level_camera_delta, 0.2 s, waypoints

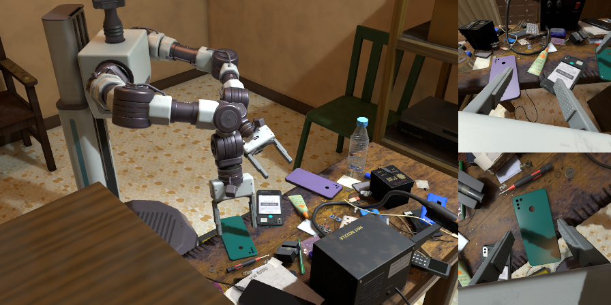R -1 836 946, 9 94 -33, -96 0 -26, 85. L 128 807 1182, 55 40 -73, -83 26 -48, 80. Camera 874, -1 53 85, 100 3 0

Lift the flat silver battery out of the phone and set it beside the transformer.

R521485529507508501484 L500500500
